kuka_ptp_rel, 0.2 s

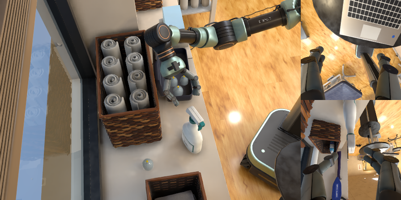R joints 56 46 62 84 -111 -155, 594 -428 300, 30 70 -64, -92 39 0, 63, tips 0 -41 146, 12 39 147, -12 40 147. L joints -2 146 113 -36 69 -77, 411 361 348, 0 0 -100, 0 -100 0, 126, tips 0 75 145, 12 -74 147, -12 -74 147. Torso joints 747. Camera 1088 -120 1207, -38 -37 -84, -61 79 -8

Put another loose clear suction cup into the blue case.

R: PTP_REL {A1 -0.98, A2 -0.45, A3 0.79, A4 0.00, A5 0.81, A6 0.21}
R: GRIP(64.0)
L: PTP_REL {A1 -0.05, A2 0.03, A3 -0.04, A4 0.03, A5 -0.01, A6 -0.03}
